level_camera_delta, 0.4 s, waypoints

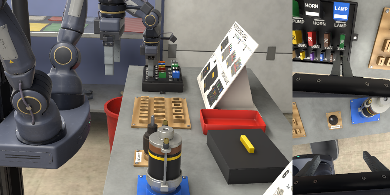R -79 305 1032, 0 100 0, -7 0 -100, 110. L 29 522 1640, 0 100 0, -2 0 -100, 4. Base. Camera 596, 1 36 93, 100 -2 0

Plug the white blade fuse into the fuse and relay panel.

R500500500 L499508500500500500496 B500500500
